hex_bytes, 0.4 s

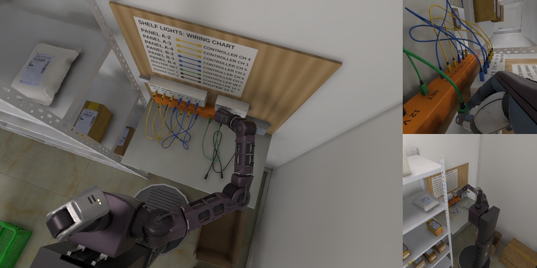R 102 907 411, 11 76 64, -98 -3 21, 1, tips 16 31 104, 13 50 106, 6 38 53, -9 36 47, -19 35 43. Base. Camera 1977, 1 94 33, 100 -1 0

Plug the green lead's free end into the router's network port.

7B57EE83576F7F1768FFF7EC8007FD7F97F37F3800800800800800800800800800800800800
